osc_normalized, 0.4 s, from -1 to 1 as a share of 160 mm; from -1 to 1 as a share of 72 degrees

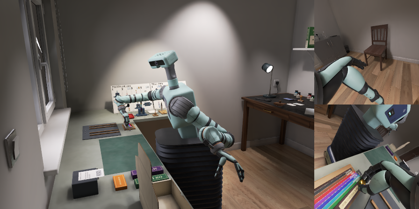R 410 -368 44, 0 0 -100, -40 92 0, 14, tips 13 25 105, 20 52 105, 5 51 105. L -48 628 116, 23 52 -82, 91 -42 -2, 81, tips 13 10 103, 18 -89 104, 3 -90 105. Base. Camera 316 1463 649, -9 -97 -24, -100 9 -2

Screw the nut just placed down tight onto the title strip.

[-0.001, 0.001, -0.003, -0.006, 0.000, -0.319, 0.72, 0.001, -0.020, 0.001, 0.001, -0.036, 0.001, 0.000, 0.006, -0.004, 0.000, 0.000, 0.000, 0.000, 0.000, 0.000, -1.00, 0.000, 0.000, 0.000, 0.000, 0.000, 0.000, 0.000, 0.000, 0.000, 0.000, 0.000, 0.000]
